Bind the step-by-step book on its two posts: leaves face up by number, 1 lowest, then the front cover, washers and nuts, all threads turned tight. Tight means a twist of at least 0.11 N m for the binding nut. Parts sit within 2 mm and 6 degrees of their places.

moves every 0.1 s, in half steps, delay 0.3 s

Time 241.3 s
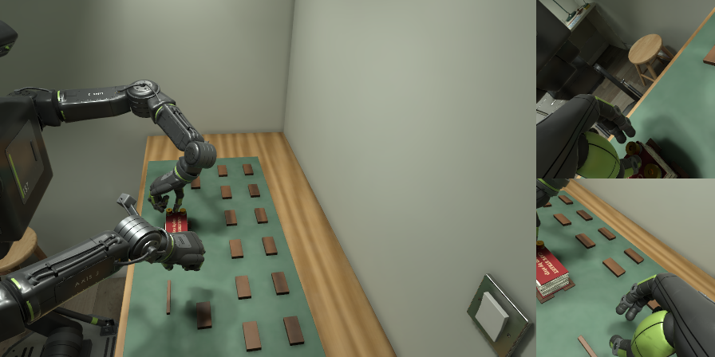C533 R459662407480594528581499558026t515526624i524567625m506568625r490540566l479539559e400613321 L437674472499600501600501503022t515472625i524435625m506435625r490459566l479461559e413612523

L496498501500398498500
L496498501500398500500e451482572
L496498501500400500500
L498498502500400498500e449462554
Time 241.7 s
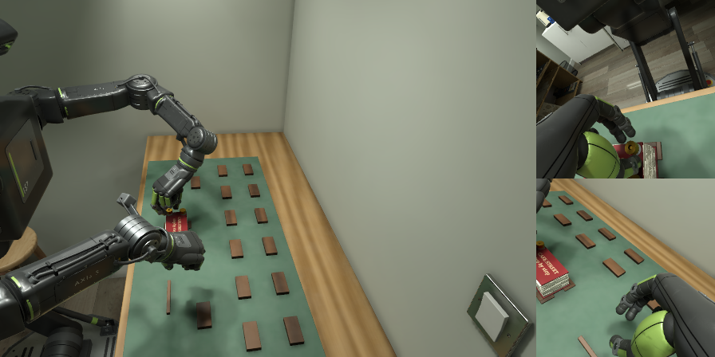C533 R459662407480594528581499558026t515526624i524567625m506568625r490540566l479539559e400612321 L437674472499600501568499573022t515472625i524435625m506435625r490460566l479461559e405611541

L498498502500406498500
L498498500498424498500e470440515
L498498498498444498500
L498498498500452500500
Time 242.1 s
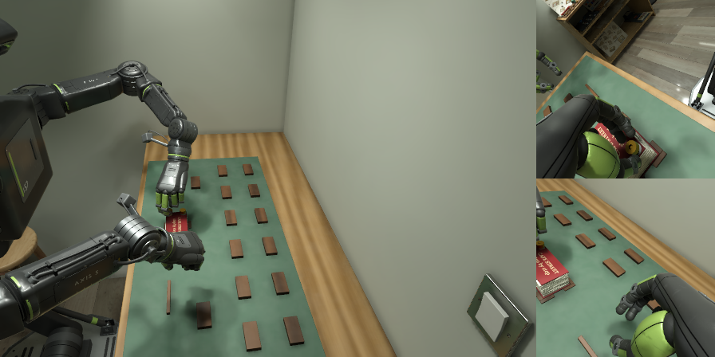C533 R458663407480594528581499558026t515526624i524567625m506568625r490540566l479539559e400612321 L437675472499600502499498600022t515472625i524435625m506435625r490460566l479461559e394603552

L498498498500454500500e502408452
L500498500500456498500
L498496500500466500500e504404417
L492498500498474502500e499472476
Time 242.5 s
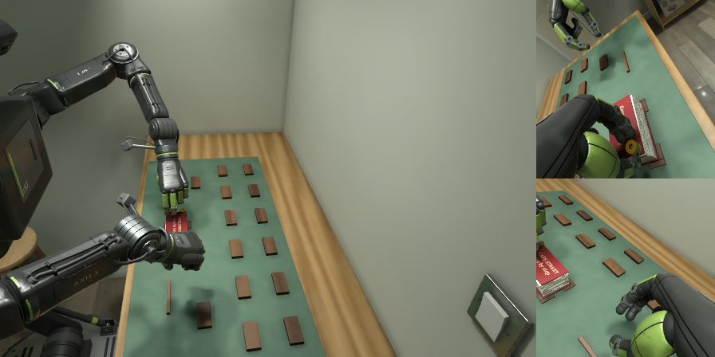C533 R458662407480594528581499558026t515526624i524567625m506568625r490540566l479539559e400612321 L437675472499600501456499590022t515472625i524435625m506435625r490460566l479461559e392586547

L494500501498474502500e498528529
L501498504500472500500
L501498506500472498500
L500498502500472498500
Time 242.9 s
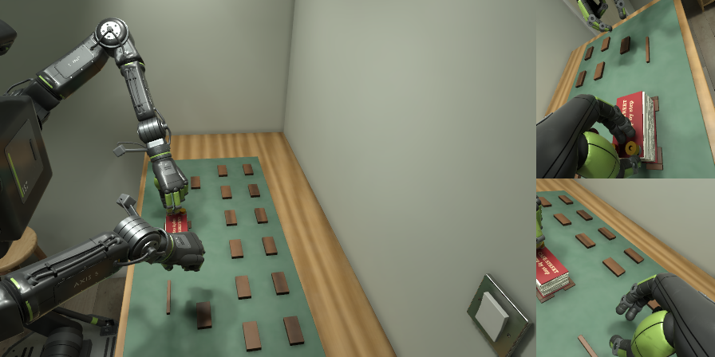C533 R458663406480594528581499558026t515526624i524567625m506568625r490540566l479539559e400612321 L436675471499600500436499577022t515472625i524435625m506435625r490460566l479461559e392577540

L500498498500474500500
L498498498500460502500
L496498501500428500500
L498498502500406500500e541524462
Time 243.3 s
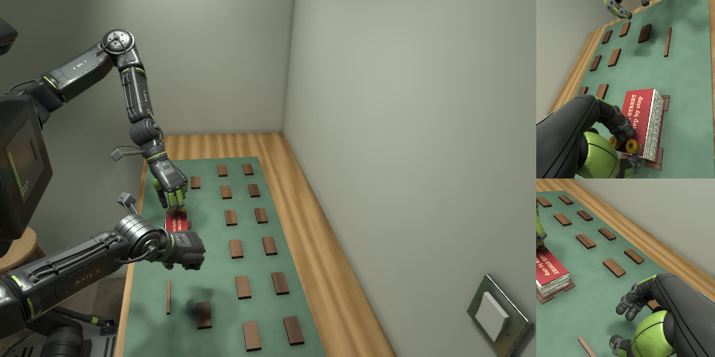C533 R458662407480594528581499558026t515526624i524567625m506568625r490540566l479539559e400612321 L437675472499600500421499561022t515472625i524435625m506435625r490460566l479461559e393585546

L498498502500398500500
L498498500502398500500e556504418
L498498498502396500500
L498498500502396500500e546510412
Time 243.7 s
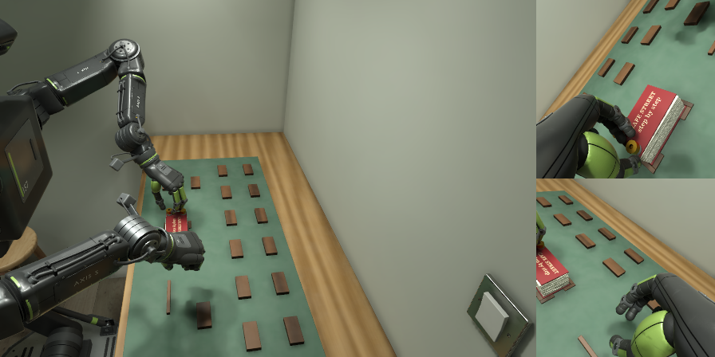C533 R458662407480594528581499558026t515526624i524567625m506568625r490540566l479539559e400612321 L437674472499600499400499500022t515472625i524435625m506435625r490460566l479461559e400591540

L497500503502398500500
L496500501500398502500e530516430
L496500501500398502500e522510434
L496498501500400500500
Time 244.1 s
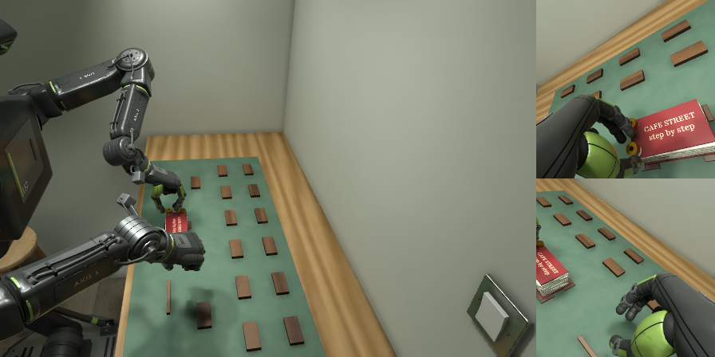C533 R459663407480594528581499558026t515526624i524567625m506568625r490540566l479539559e400612321 L437674472500600500423500436022t515472625i524435625m506435625r490460566l479461559e410593522

L498500500500410500500
L496504499500428502500e504484452
L496504501500450500500e488426427
L500498502502466498500e480422429
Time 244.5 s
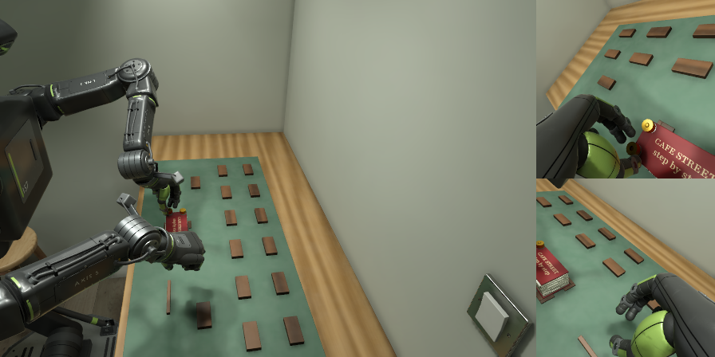C533 R458662407480594528581499558026t515526624i524567625m506568625r490540566l479539559e400612321 L437674472500600500488500401022t515472625i524435625m506435625r490460566l479461559e414597512

L500498502500474500500e484454448
L498500502498488500500
hold
hold
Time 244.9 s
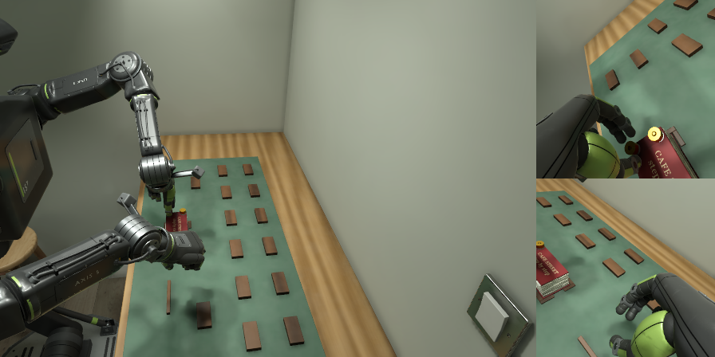C533 R458662407481594528581499558026t515526624i524567625m506568625r490540566l479539559e400612321 L437675472500600501525501403022t515472625i524435625m506435625r490460566l479461559e411584498

hold
Lt500494500i500504500m500505500
hold
Lt500494500i500504500m500505500
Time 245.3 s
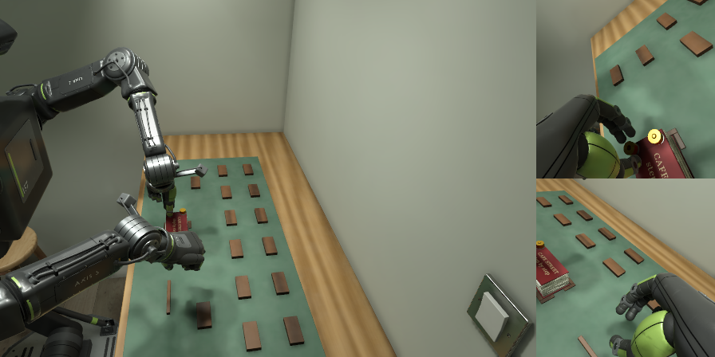C533 R459662407480594528581500558026t515526624i524567625m506568625r490540566l479539559e400612321 L437675472500600500528500404022t515472625i524435625m506435625r490460566l479461559e411584498

Lt500499499i500504500m500505500
L497498503i500504500m500505500
Li500504500m500500499
Lt500498499i499500500m500501499
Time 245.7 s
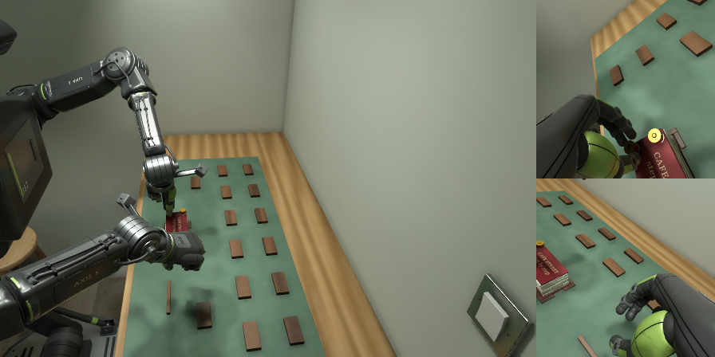C533 R458662407480594528581499558026t515526624i524567625m506568625r490540566l479539559e400612321 L437675472500600500528500404013t515468625i524439625m506440625r490460566l479461559e411584498

Lt501492498i499501499m500503498r500500499
Lt501488497i499503498m500506498r500500497l501500497
Li500504498
L498498502500508500500r500500497
L497500503500524500500i499504499r500500497l501499497e505512515
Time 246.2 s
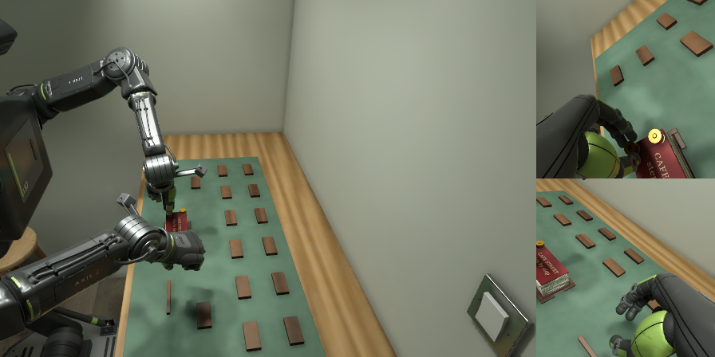C533 R458662407480594528581499558026t515526624i524567625m506568625r490540566l479539559e400612321 L437675472500600500528500404011t515468624i523441625m506442625r490460565l479461559e411584498

L497502503500544500500e510528537
L497502503500562500500t500490497i499504499r500500497e508528545
L497500503500576500500t499488497i499505499m499505498r500500497l500500498e501516543
L498500502500588500500t499487496i499506498m499505498l500500498e498516554
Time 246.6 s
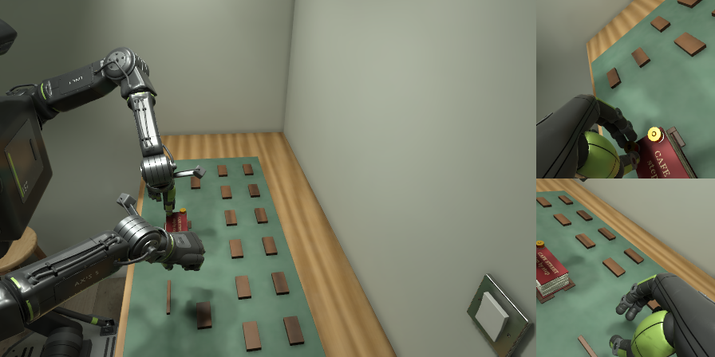C533 R458662407480594528581499558026t515526624i524567625m506568625r490540566l479539559e400612321 L437675472500600501515501401010t516467624i524441625m507443625r490460561l479461555e412586502

L498500500500594500500t499486496r500499498e494522567
L497500503500596500500m500505498l500499499e491528578
L497500503500596500500r499499499l500499499
L498500502500596500500t498487496r499499499
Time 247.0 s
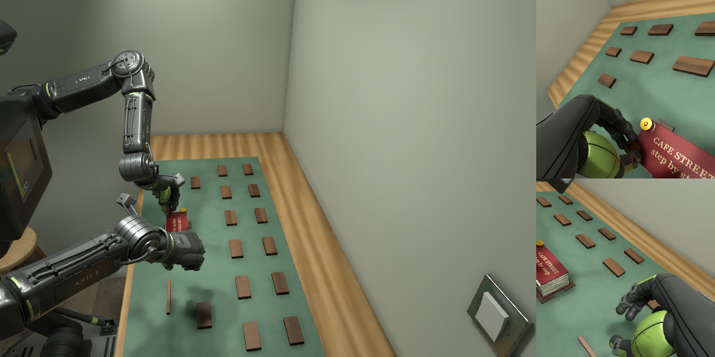C533 R458662407480594528581499558026t515526624i524567625m506568625r490540566l479539559e400612321 L437676472499600501448500415008t516466624i523442625m506443625r491460558l479460552e411590515

L498500502500596500500
L497500503498596500500r500499499l500499499e454494580
L497500503498598500500
L497500503500598500500e449492567
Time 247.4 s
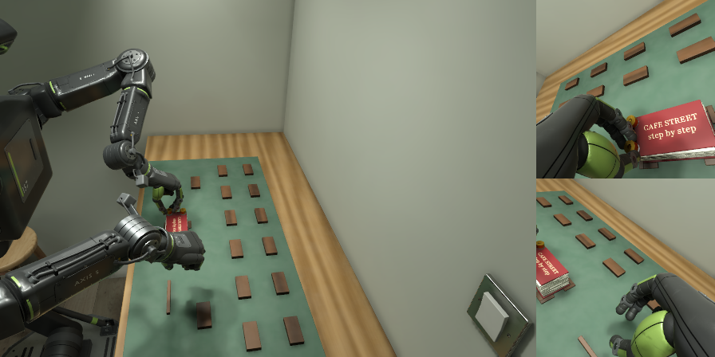C533 R458662407480594528581499558026t515526624i524567625m506568625r490540566l479539559e400612321 L437676472499600501404500470008t516466624i523442625m506443625r490459557l479459552e406591531

L498500502500594500500m500506497r500498499
L496502501498592500500e469464515
L496502501498582500500
L498500500498552500500
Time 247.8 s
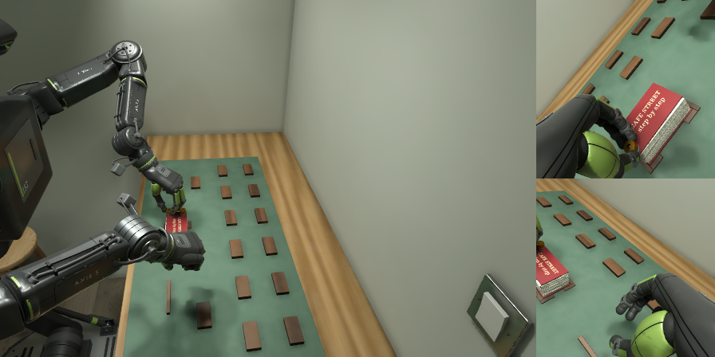C533 R458662407480594528581499558026t515526624i524567625m506568625r490540566l479539559e400612321 L437676472499600501406499533008t516466624i523441625m506443625r490458556l478458551e395589545

L498500500498528500500t498488496
L498500500498518500500e505462460
L500500502500516500500e505480476
L500500502500516500500
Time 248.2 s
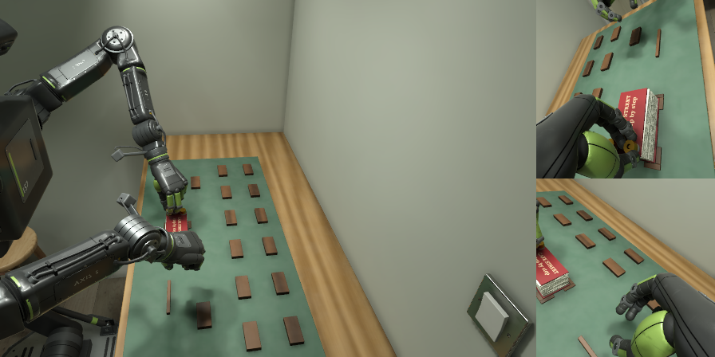C533 R459662407480594528581499558026t515526624i524567625m506568625r490540566l479539559e400612321 L437676472499600501434499575008t516466624i523442625m506443625r490457556l478458551e393577539

L500500500500516500500e500538535
L500500502500518500500
L498500502500518498500
L498498502500518498500
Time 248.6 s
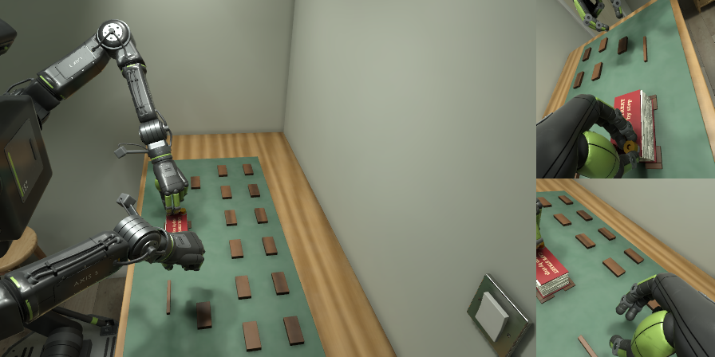C533 R458662407480594528581499558026t515526624i524567625m506568625r490540566l479539559e400612321 L437676472499600500444499583009t515466624i523442625m506443624r490457556l478458551e393579540

L500498502500518500500e498558535
L500500502500528500500t498489496i500504499m500505498e500578537
L498500502500550500500t498490497i500503499m500504499e503606534
L498500502500568500500t498488496i499504499m500505498
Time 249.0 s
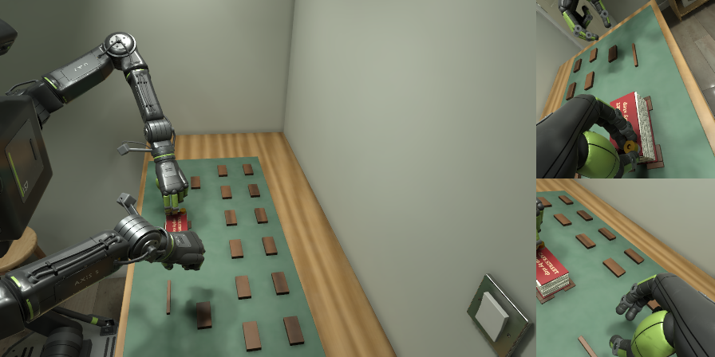C533 R458662407480594528581499558026t515526624i524567625m506568625r490540566l479539559e400612321 L437676472500600500456499590009t515466624i523442625m506443624r490457556l478458551e393590549

L498500502500582500500t498487496m500506498
L498500500500590500500i499506498m500507497
L498500500500594500500t499488496
L498502500500598500500e554520431
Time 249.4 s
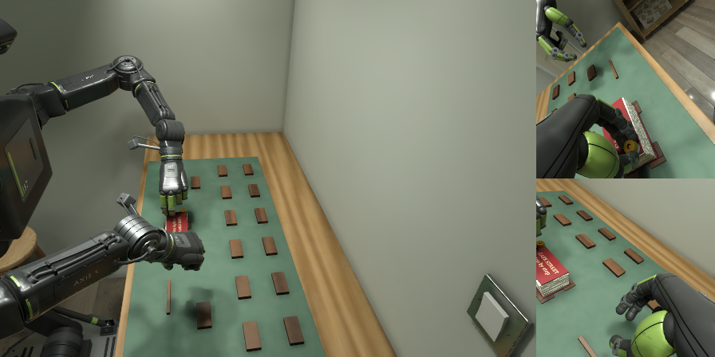C533 R458662407480594528581499558026t515526624i524567625m506568625r490540566l479539559e400612321 L437676472499600501504499600009t514466624i524441625m506442625r490457556l478458551e396610552

L498502500500598500500
L496500501502598498500
Re503500503 L496500501502596498500e542494421
L498500500502596500500e539482416
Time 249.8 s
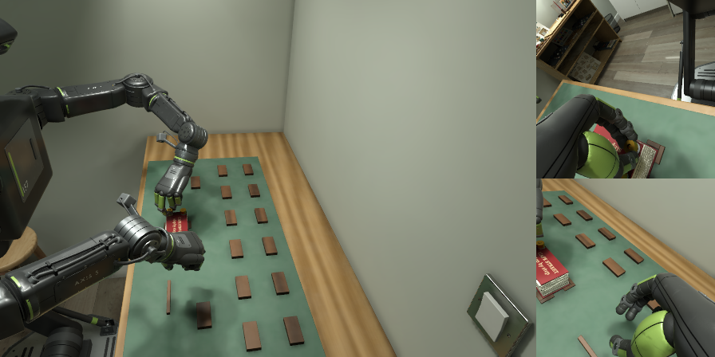C533 R459662407480594528581499558026t515526624i524567625m506568625r490540566l479539559e400611321 L437676472499600500563501578008t514466624i524442625m507443625r490457556l478458551e406615539

L498500500502598500500
L498500500502596498500e522492434
L498500500502590498500
L498500500502582498500e509488459
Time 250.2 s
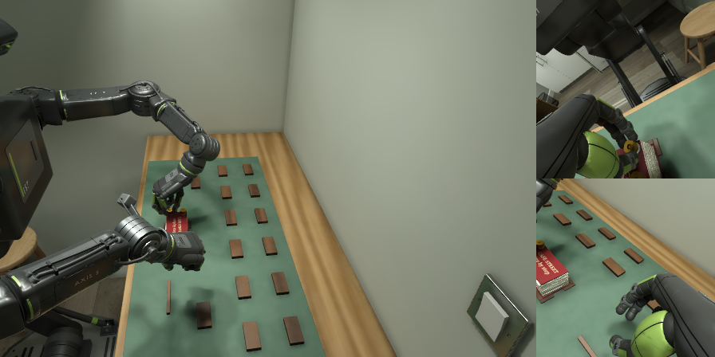C533 R458662407480594528581499558026t515526624i524567625m506568625r490540566l479539559e400611321 L437676472499600500599501516008t514466624i524442625m507443625r490457556l478458551e414614522

L498500500502568498500t501487496
L498500500502552498500
L498500502502530498500
hold
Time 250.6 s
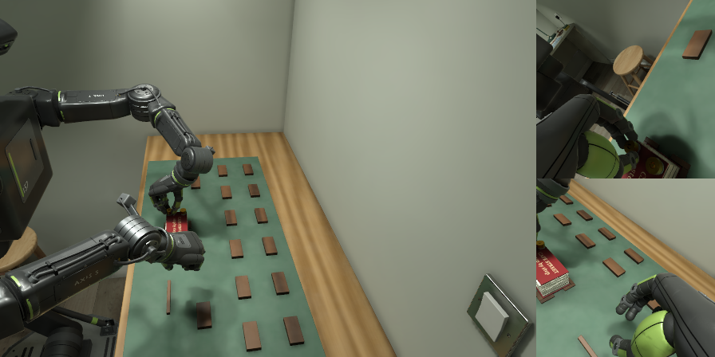C533 R458662407480594528581499558026t515526624i524567625m506568625r490540566l479539559e400611321 L437676472499600499588501453008t514466624i524442625m507443625r490457556l478458551e416612514

hold
Lt500489497i498504499m499505498
Lt500495499i499502500m500502499
Lt500501500i500499500m500499500
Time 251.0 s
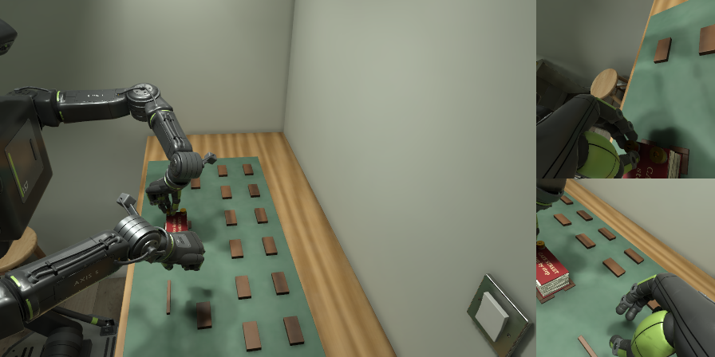C533 R458662407480594528581499558026t515526624i524567625m506568625r490540566l479539559e400611321 L437676472499600500578500438008t515466624i524442625m507443625r490457556l478458551e416612513

Lt500503500i501498500m501497500
Lt500505500i501495500m500495500
hold
Lt500502500
Li499498500m500497500r500501502l500501501
Lr500502506l501502505
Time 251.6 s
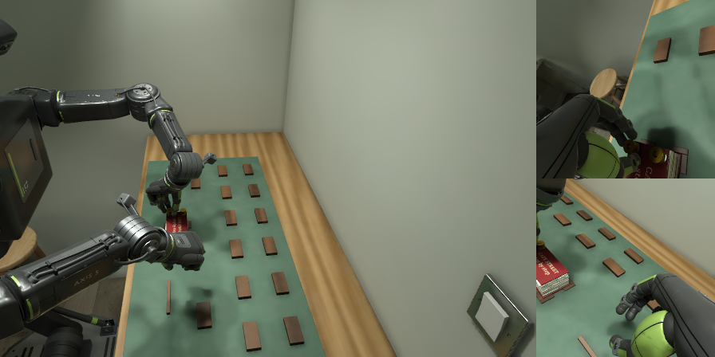C533 R459662407480594528581499558026t515526624i524567625m506568625r490540566l479539559e400611321 L437676472500600500578500438018t515471624i525437625m507438625r490457556l478458551e416612513

L496492501500486500500r500502504l500501504e498494502
L495486503500466500500r500503504l500501503e498494509
L497488505502444500500i500499500r500502504l501502503e496502517
L498496502500426500500l501502503e493508526
L498498500500414500500
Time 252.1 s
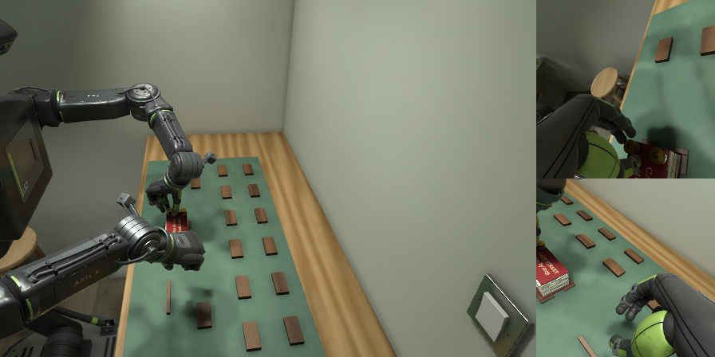C533 R458662407480594528581499558026t515526624i524567625m506568625r490540566l479539559e400611321 L437675472500600500583500444021t515471624i524435625m507435625r490459560l478460555e416611514

L497498503500404500500r500500502l500500501
L497498503500398500500l500499501e478506566
L497498503498400500500r500499501
L498498502500398498500r500499501l500499501e462496578
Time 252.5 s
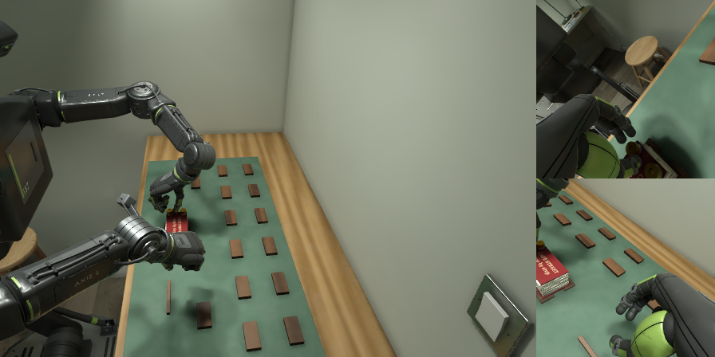C533 R459662407480594528581499558026t515526624i524567625m506568625r490540566l479539559e400612321 L437674472500600501600500500021t515471624i524435625m507435625r490461564l479462558e413613523

L496500501500396498500
L496498501500398498500e451486574
L498496500498400498500
L498498502498400500500e449466556
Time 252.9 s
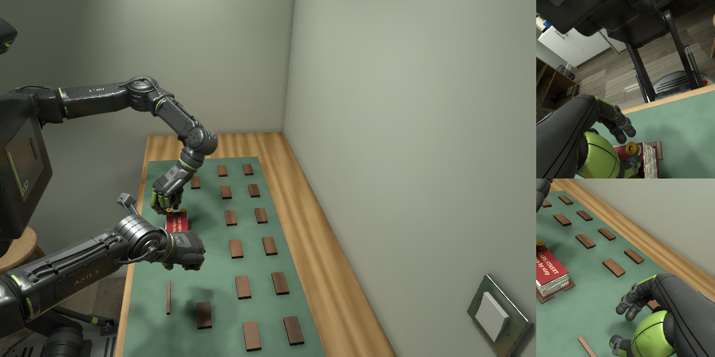C533 R459663407480594528581500558026t515526624i524567625m506568625r490540566l479539559e400611321 L437675472499600502571499570021t515471624i524435625m507435625r490460566l479461559e405613540

L497498503500404500500
L496498501500420498500e469436517
L498498498498440498500
L500498500500452500500
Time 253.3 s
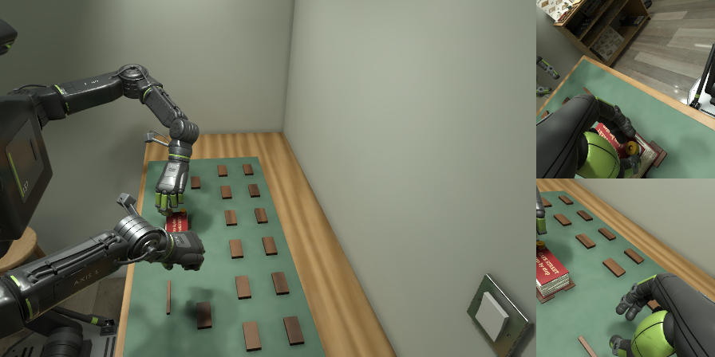C533 R458662407480594528581499558026t515526624i524567625m506568625r490540566l479539559e400611321 L437675472499600501502499600021t515471624i524435625m507435625r490460566l479461559e395605552

L498498500500456500500e499426469
L498498498500458500500
L496496501500460500500e503432456
L494498501500464500500e499478486
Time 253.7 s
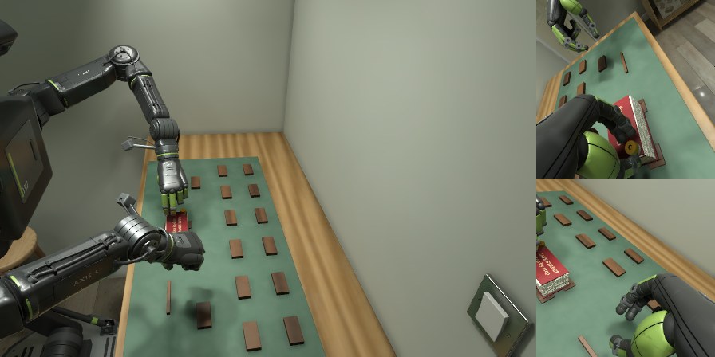C533 R458662407480594528581499558026t515526624i524567625m506568625r490540566l479539559e400611321 L437675472499600501458499591021t515471624i524435625m507435625r490460566l479461559e392590549

L496498501500466500500
L500498502500464500500e500546529
L500498502498464500500e503556530
L498500502500462500500e505556523
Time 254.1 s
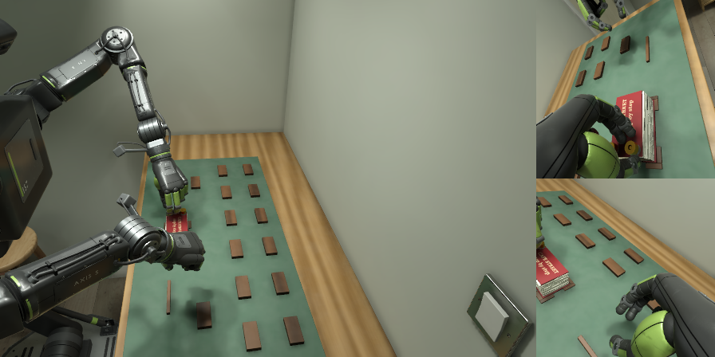C533 R458663407480594528581499558026t515526624i524567625m506568625r490540566l479539559e400611321 L436675472499600501434498575021t515471624i524435625m507435625r490460566l479461559e392583545

L498498500500444500500
L498498500500420500500
L500496500500406498500
L500498500502400498500
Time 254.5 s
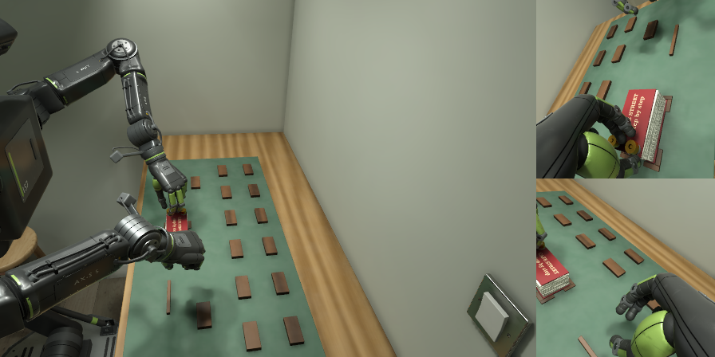C533 R458663407480594528581499558026t515526624i524567625m506568625r490540566l479539559e400612321 L437675472498600501415498552021t515471624i524435625m507435625r490460566l479461559e394595550

L498500500502398500500e561508413
L496500501500398502500e553500406
L496498501500398502500e544500410
L496498501502398500500
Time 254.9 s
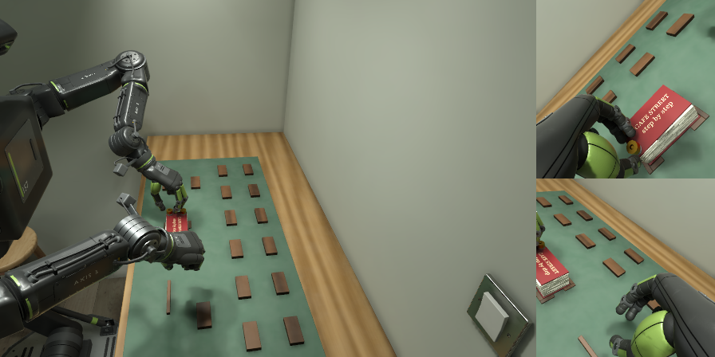C533 R458662407480594528581499558026t515526624i524567625m506568625r490540566l479539559e400611321 L437674472500600500403500474021t515471624i524435625m507435625r490460566l479461559e405598537

L496500501502396502500e531522428
L497500503500396502500e522510434
L496500501500404500500e512488444
L498500500500414500500e507476447
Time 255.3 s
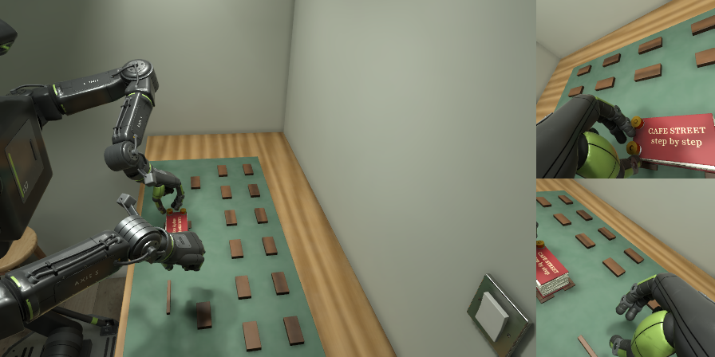C533 R458662407480594528581499558026t515526624i524567625m506568625r490540566l479539559e400611321 L437674472500600500441500419021t515471624i524435625m507435625r490460566l479461559e413601520

L496502499500434502500e493432432
L498500500500456500500e482410420
L500498502500466498500e479430431
L498498502500478500500e487464458
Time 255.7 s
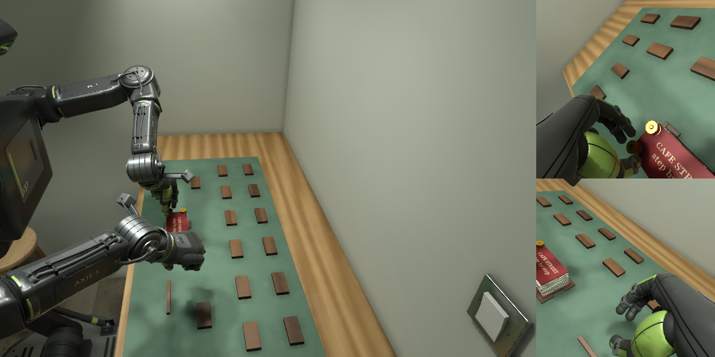C533 R459662407480594528581499558026t515526624i524567625m506568625r490540566l479539559e400611321 L437675472499600500507500400021t515471624i524435625m507435625r490460566l479461559e414593507

hold
hold
hold
Lt500497500i500503500m500503500
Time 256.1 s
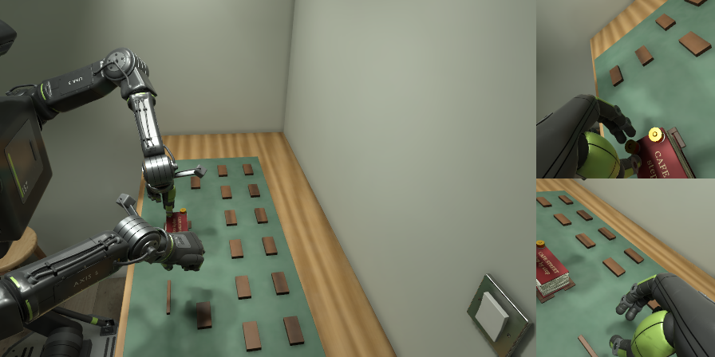C533 R458662407480594528581499558026t515526624i524567625m506568625r490540566l479539559e400611321 L437675472500600501528501404021t515471624i524435625m507435625r490460566l479461559e411583497

Lt500495500i500505500m500504500
hold
Lt500496500i500505500m500504500
L498500502t500501500i500505500m500504501
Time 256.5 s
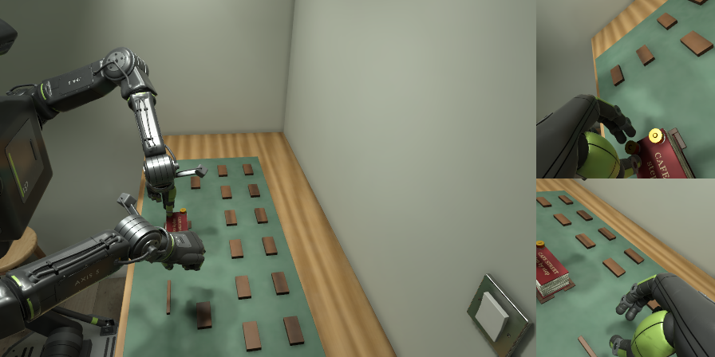C533 R459662407480594528581499558026t515526624i524567625m506568625r490540566l479539559e400611321 L437675472499600501528501404018t515470624i524436625m507437625r490460566l479461559e411584497

Lt500501500i499500500m500504501
Lm500505500
Lt501494499i499503499m500501499
Lt501489497i499507498m499503497r500500497l500500498
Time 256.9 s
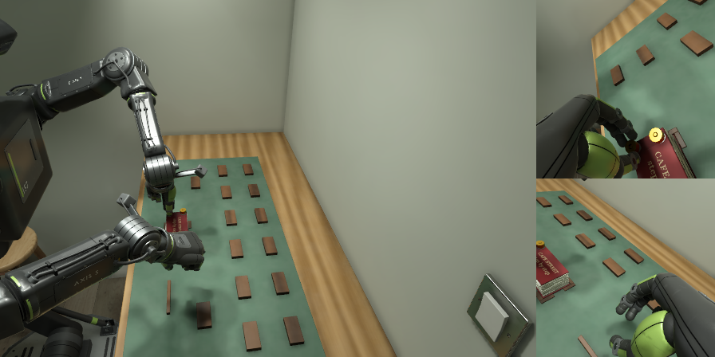C533 R458662407480594528581499558026t515526624i524567625m506568625r490540566l479539559e400611321 L437675472499600501528501404012t515469625i524441626m507442626r490460566l479461559e411584497

Lt501491498i500505499m499502498l501500497
Lt501491498i500505499r500500497
L498500502500514498500t501491497i499506498m500503498r500500497l501499498e502506510
L497502503500534500500t501490497i499507498m500504498r500500497l500500498e506516527
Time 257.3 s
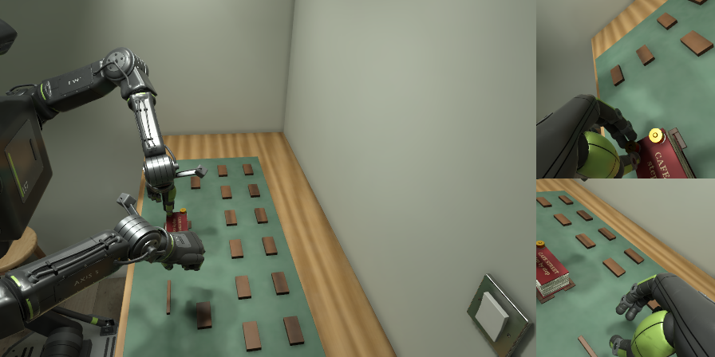C533 R458662407480594528581499558026t515526624i524567625m506568625r490540566l479539559e400611321 L437675472499600501528501404010t515467624i524441626m506442625r490460565l478461558e411584497

L497502503500552500500r500500497l500500498e510530545
L498502502498568500500t501489497r500500497l500500498e504520546
L497502505498582500500t500487496i498507498m500504499l500499498e498512548
L497500503500592500500t501486495m500505498r500499497l500499498e497522562
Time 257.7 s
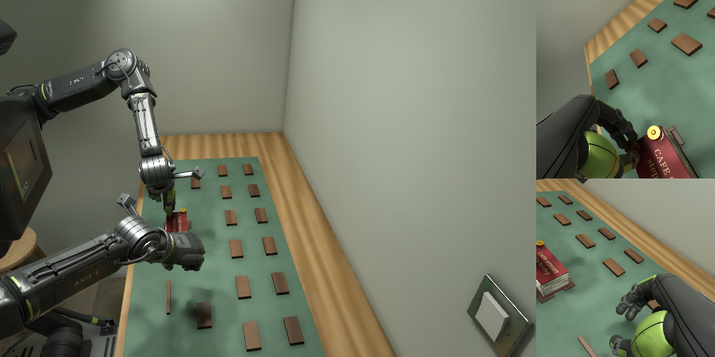C533 R458662407480594528581499558026t515526624i524567625m506568625r490540566l479539559e400611321 L437676472499600501511501401009t516466624i524442626m506443624r490460561l479460555e412587503

L497500503500594500500i498507497l500499498e495534579
L499502504500596500500t500487496i498508497e487524579
L499502504500596498500r499499499l500499499
L498500502500596498500
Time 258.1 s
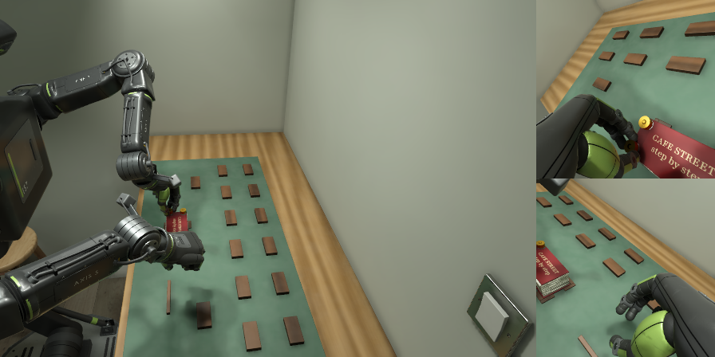C533 R458662407480594528581499558026t515526624i524567625m506568625r490540566l479539559e400611321 L437676472499600500449500414008t516465624i524442626m506443624r491459558l479459552e411592517

L498500502500596500500m500503499r499499499e459488575
L498500502500598500500
L498500502500596500500e451494572
L498500502498596500500
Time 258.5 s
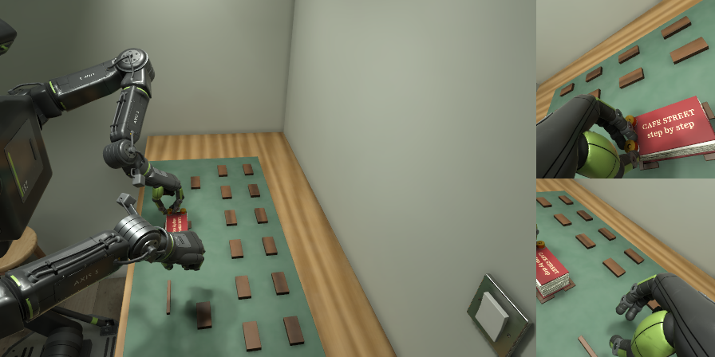C533 R458662407480594528581499558026t515526624i524567625m506568625r490540566l479539559e400611321 L437676472499600500405500469008t516466624i524442625m506444624r490458556l478458551e404591533

L498500502498592500500e461476535
L496502501500588500500
L498502500500570500500
L498500500498540500500
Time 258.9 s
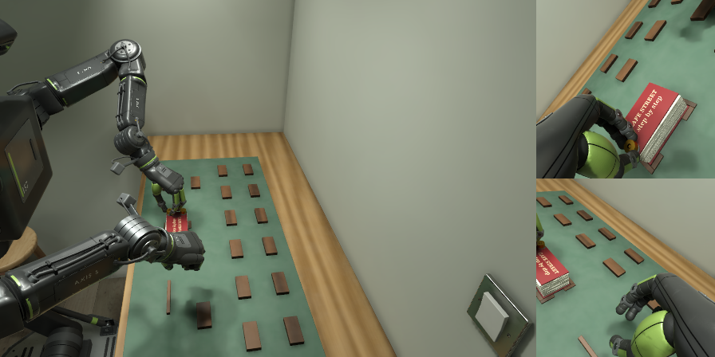C533 R458662407480594528581499558026t515526624i524567625m506568625r490540566l479539559e400611321 L437676472499600500408499540008t516466624i524442625m506443624r490458556l478458551e395588545

L498500500498522500500
L498500500498518500500e505466460
L500500502500516500500t499487496r500499500e503490485
L500500502500516500500e502522518
